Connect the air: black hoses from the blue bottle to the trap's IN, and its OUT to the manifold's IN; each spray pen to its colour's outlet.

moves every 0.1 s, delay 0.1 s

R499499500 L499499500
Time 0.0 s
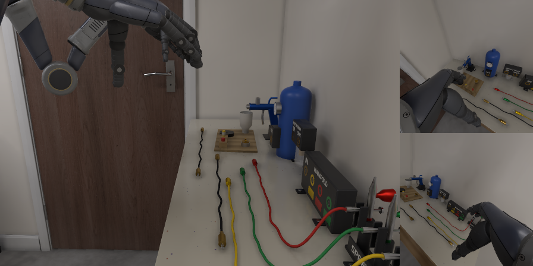C517 R483510369518592535593472526096t515488623i521606624m504606625r487607622l472604602e408532357 L484513494535588468432500427096t515512623i521394624m504394625r487393622l472396602e399526471

B502503501
B508511503
R499500501 B517522506
L500502505 B525532510
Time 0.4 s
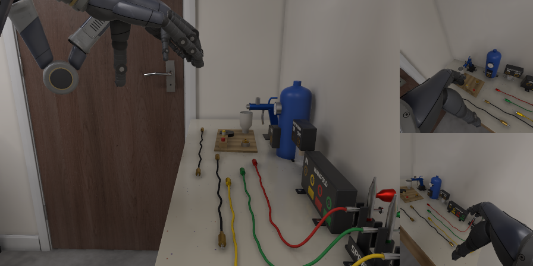C517 R484510372518592536592472526096t515488623i521606624m504606625r487607622l472604602e409532359 L484513497535588468432500426096t515512623i521394624m504394625r487393622l472396602e399526474

B531540512
B534546514
B536549514
B536549514
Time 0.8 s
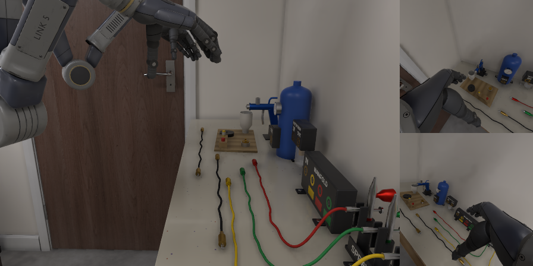C517 R493510400516592536591473530096t515488623i521606624m504606625r487607622l472604602e416532380 L488514525536588469435499424096t515512623i521394624m504394625r487393622l472396602e403526495

B534546513
B530540512
B525533510
B518524508
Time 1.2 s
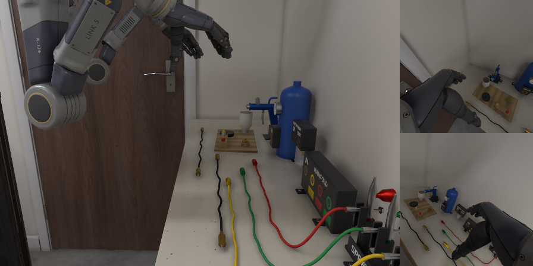C517 R499510425515592536590473533096t515488623i521606624m504606625r487607622l472604602e425532406 L490514550537588470438499422096t515512623i521394624m504394625r487393622l472396602e407526520

B510513504
hold
hold
hold
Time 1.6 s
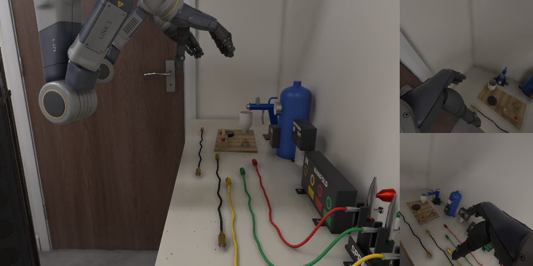C517 R501510436514592536590473534096t515488623i521606624m504606625r487607622l472604602e427532415 L490514560537588470439499421096t515512623i521394624m504394625r487393622l472396602e408526528

hold
hold
hold
hold
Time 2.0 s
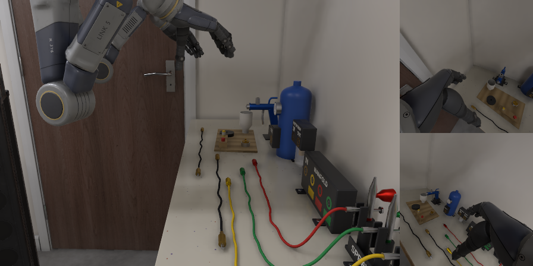C517 R501510434514592537590472534096t515488623i521606624m504606625r487607622l472604602e427532414 L490513558537588471439500421096t515512623i521394624m504394625r487393622l472396602e408526528

hold
hold
hold
R499501500 L499501500
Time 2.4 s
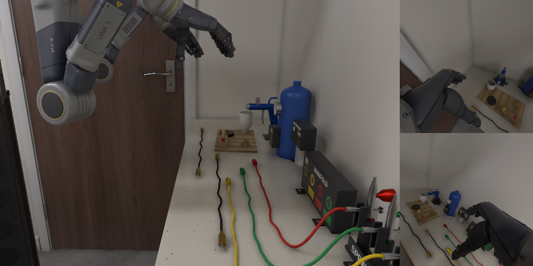C517 R501510434514592537590472534096t515488623i521606624m504606625r487607622l472604602e427532415 L490513559538588471439500421096t515512623i521394624m504394625r487393622l472396602e408526528

R499504501e501504500 L499504501e501504500
R499509501e502510499 L499509500e501510501
R499514500e502516499 L499514499e501515501
R499519499e500519500 L499519499e500519500
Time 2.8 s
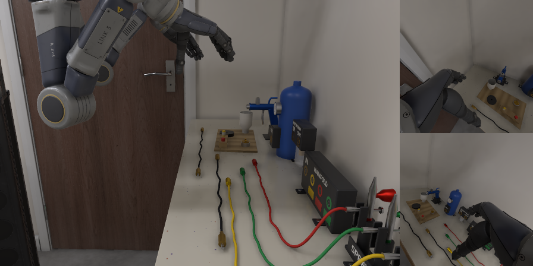C517 R501513435514592537590472534096t515488623i521606624m504606625r487607622l472604602e427534415 L490517559537588471439500421096t515512623i521394624m504394625r487393622l472396602e408528528

R499523499e497521502 L499523500e499522499
R499526499e495521503 L499525500e497522498
R499523500e497520501 L499523500e499521499
R499520500e500520499 L499520500e500520500
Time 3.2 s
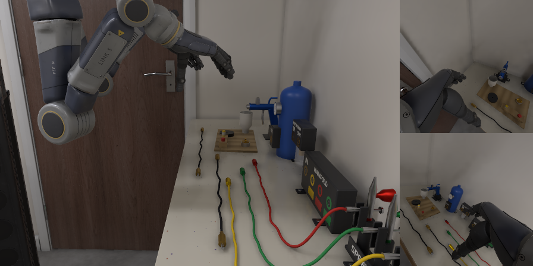C517 R501524434514592537590473534096t515488623i521606624m504606625r487607622l472604602e426543416 L490527559537588471439500421096t515512623i521394624m504394625r487393622l472396602e407537528

R499519499e501520499 L499519500e501520501
R499520499e500520500 L499520499e500520500
R499519500e501520500 L499519499e501520500
R499519500e501520500 L499519500e501520500
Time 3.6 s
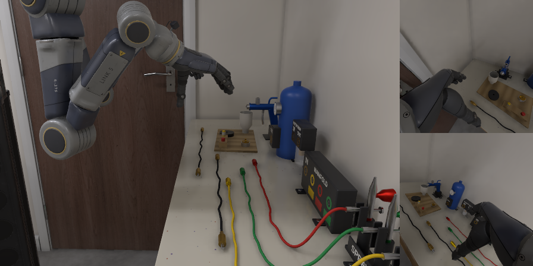C517 R501533434514592537590472534096t515488623i521606624m504606625r487607622l472604602e425552416 L490536559537588471439500421096t515512623i521394624m504394625r487393622l472396602e407546527

R499519500e501520499 L499518500e501520501
R499520500e500520499 L499519500e500520501
R499518499e502520499 L499518500e501520501
R498518499e502520499 L499519500e501520500
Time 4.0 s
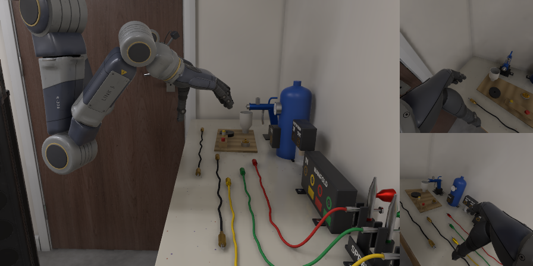C517 R501542434514592537590472534096t515488623i521606624m504606625r487607622l472604602e425561416 L490545559538588471439500421096t515512623i521394624m504394625r487393622l472396602e407555528

R499519500e501520499 L499519499e501520500
R499521500e500520500 L499520499e500520500
R499521500e500520500 L499520500e500520500
R499519500e501520500 L499519500e501520500
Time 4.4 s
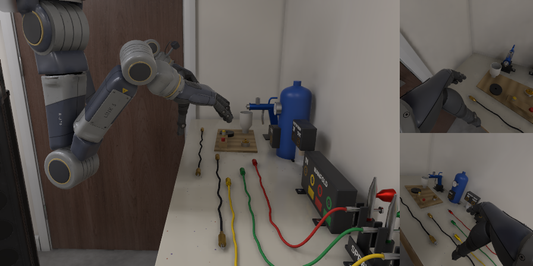C517 R501550434514592537590472534096t515488623i521606624m504606625r487607622l472604602e425570416 L490554559537588471439500421096t515512623i521394624m504394625r487393622l472396602e407564527

R499518499e502520499 L499518500e501520501
R499518499e502520499 L499519500e501520501
R499517500e504520498 L499517500e502519501
R499513500e507519496 L499512499e504517502
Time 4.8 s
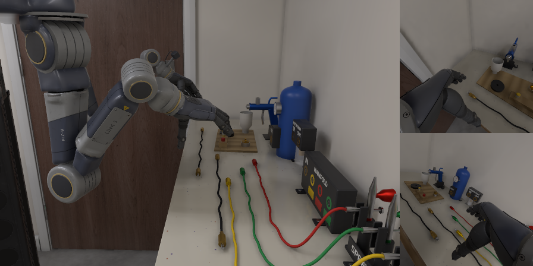C517 R501558434514592537590472534096t515488623i521606624m504606625r487607622l472604602e426579416 L490561559537588471439500421096t515512623i521394624m504394625r487393622l472396602e407573528

R499507500e506512497 L499506499e503510502
hold
L499500500
hold
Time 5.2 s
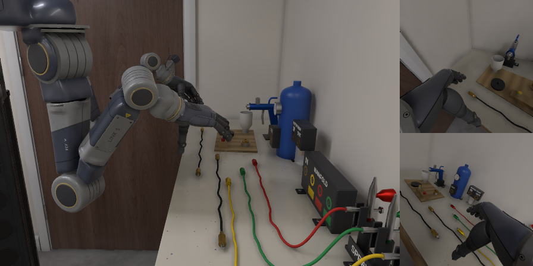C517 R501561435514592537590472534096t515488623i521606624m504606625r487607622l472604602e428584415 L490565559537588471439500421096t515512623i521394624m504394625r487393622l472396602e408578528

hold
hold
hold
Ri498500500m500487500r500495501
Ri496500500m500461491r500472499l501485506
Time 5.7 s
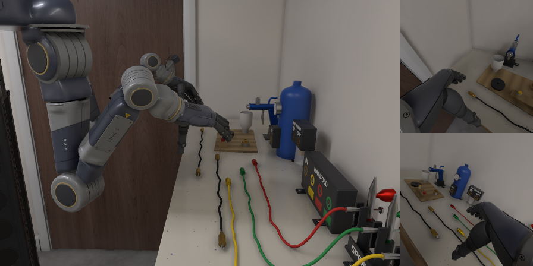C517 R501561435514592537590472534096t515488623i521606624m504606625r487607622l472604602e428584415 L490565559537588471439500421096t515512623i521394624m504394625r487393622l472396602e408578528

Ri495500500m501444468r501440477l505454502
Rm502455454r502443452l507438477
Ri498500500m502479461r505469448l506455454
Rr502494470l504484459
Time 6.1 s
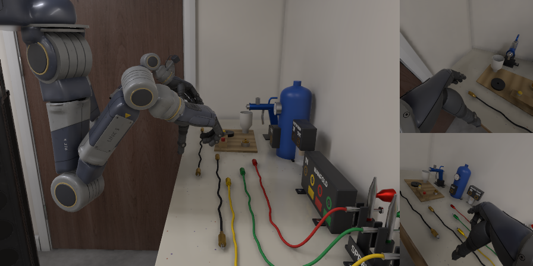C517 R501562435514592537590472534072t515488623i516604624m505545586r490542586l477545592e427584415 L490565559537588471439500421096t515512623i521394624m504394625r487393622l472396602e408578528

Rr500499493l500499480
Rr500500498l501500497
R501501501t500506502i500494502r500500498l501500497
R505503504501501501500t500512501i500489501
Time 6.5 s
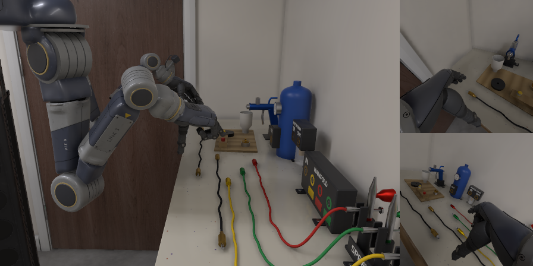C517 R501562435514592537590472534072t515488623i515605624m506544575r490540568l479538562e427584415 L490565559537588471439500421096t515512623i521394624m504394625r487393622l472396602e408578528

R511506508502503503500t500511501i500488501l500501498
R519510514503505504500t500510499i500489496
R527512520504507505500t500509494i500488488
R534513525505509507500t500511488i501487483
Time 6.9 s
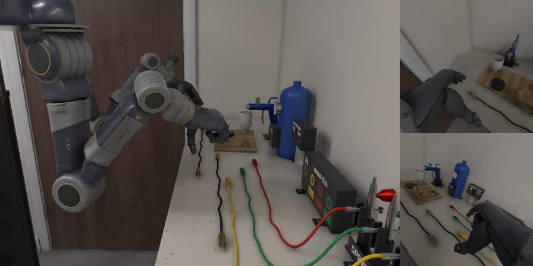C517 R508565440512591539593476528049t515502624i515588623m506544575r490540567l479539560e429584414 L490565559537588471439500421096t515512623i521394624m504394625r487393622l472396602e408578528

R539513528506510508500t501511484i501490487
R541513529506510508500t501510488i501490494
R540515528506510508500t501512493i501492499
R537519527507511508500t500507497i501495498m500500499r500500499l500500499
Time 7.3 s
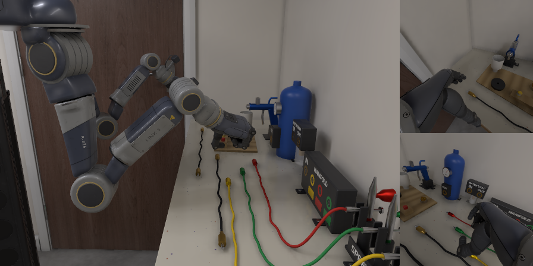C517 R525571452506589546598487513026t517517608i517573608m506544575r490540567l479539560e439583412 L490565559537588471439500421096t515512623i521394624m504394625r487393622l472396602e408578528

R533522524506510507500t500500499i500498500l501500500
R527524520505509506500t500501500e514496500
R520522515504507505500
R513516509503505503500t500503500m500500501
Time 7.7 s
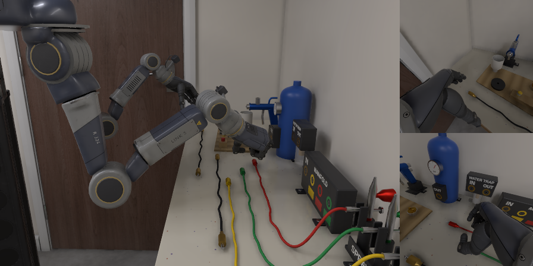C517 R538581462503585552600497499020t517522607i517570608m506544574r490540566l479539560e448580412 L490565559537588471439500421096t515512623i521394624m504394625r487393622l472396602e408578528

R507510505502503502500t501509497i502491496m500500499r500500499l500500499
R503504502t500501500i500499500m500500501r499500500l499500500
R501500500501501500500t500499501
Rt500497501m500500501r500500501
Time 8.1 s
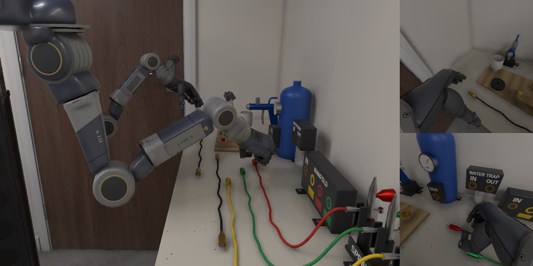C517 R541585465502584554600500496013t517527606i518566607m506543574r490540566l479539559e450580412 L490565559537588471439500421096t515512623i521394624m504394625r487393622l472396602e408578528

R499500499i500502500l501500500
Ri500501500l501500500
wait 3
R498499500
R498498500
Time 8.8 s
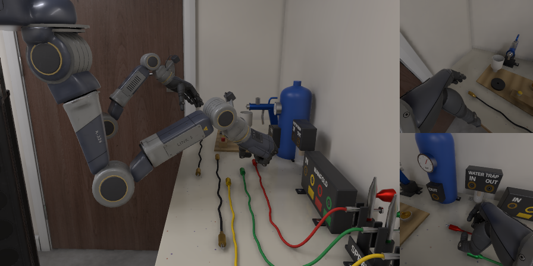C517 R542585465502584555600500495017t517525606i517569608m506544575r490540566l479539560e449580412 L490565559537588471439500421096t515512623i521394624m504394625r487393622l472396602e408578528

hold
hold
hold
R500503504498500500500
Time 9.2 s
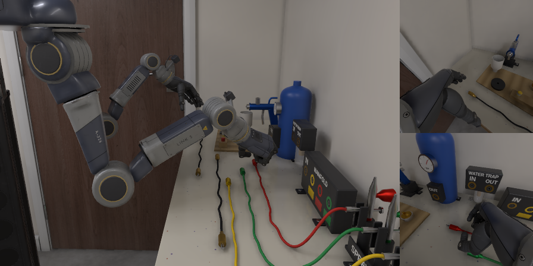C517 R541585465502584555600500495017t517525606i517569608m506544575r490540566l479539560e449580412 L490565559537588471439500421096t515512623i521394624m504394625r487393622l472396602e408578528

R500508510496499500500
R500513517493498499500
R500516520492498499500
R500516516494499500500
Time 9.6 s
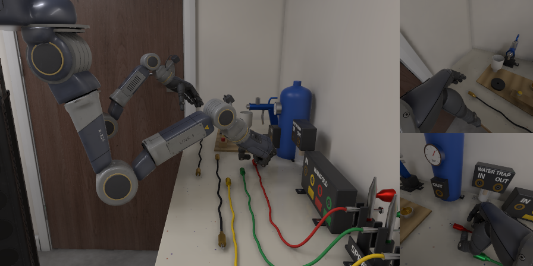C517 R542589470502588548600499497017t517525606i517569608m506544575r490540566l479539560e451580413 L490565559537588471439500421096t515512623i521394624m504394625r487393622l472396602e408578528

R500514509496499500500
R499510504
R499506500
hold
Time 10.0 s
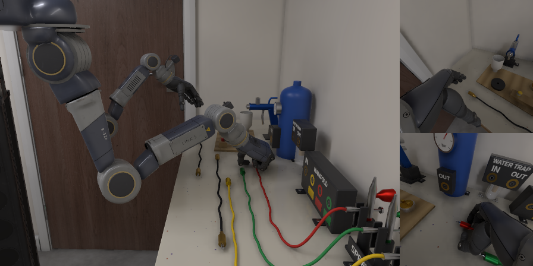C517 R542595473501590543600500498017t517525606i517569608m506544575r490540566l479539560e452579415 L490565559537588471439500421096t515512623i521394624m504394625r487393622l472396602e408578528

R499501499
hold
hold
Rt500505500i500495500
hold
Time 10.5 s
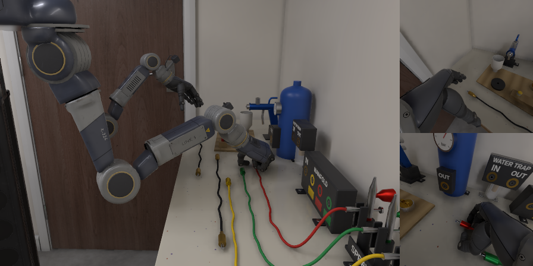C517 R542595473501590544600499498017t517525606i517569608m506543574r490540566l479539560e451579415 L490565559537588471439500421096t515512623i521394624m504394625r487393622l472396602e408578528

Ri501495500
Ri501495500
Ri501495500
Rt500502500i501495500
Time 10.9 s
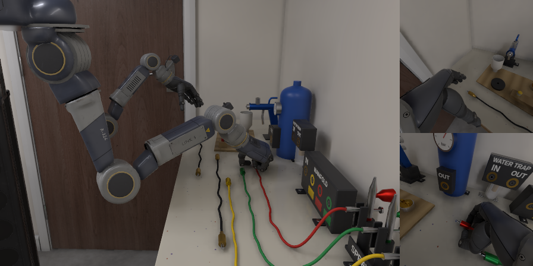C517 R542595473501590544600499498009t518529606i518563608m507543574r490540566l479539560e451579415 L490565559537588471439500421096t515512623i521394624m504394625r487393622l472396602e408578528

Rt500503500i499500500
Rt500504500
R499500500t500504500
Rt500504498i501495498r500500499
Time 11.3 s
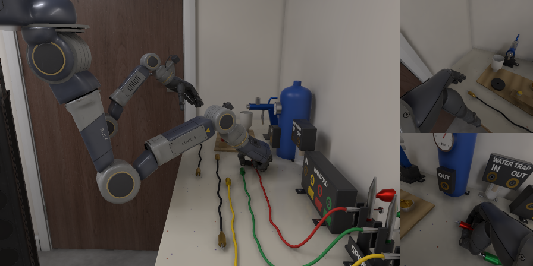C517 R542595473501590544600499498005t518532606i518560608m507543574r490540566l479539560e451579415 L490565559537588471439500421096t515512623i521394624m504394625r487393622l472396602e408578528

Rt502516491i504483490m500500497r500500498l500500498
Rt503525483i506475482r500500497
Rt503521487i505480486m500500497r500500497l501500497
Ri504480488m500500497r500500497
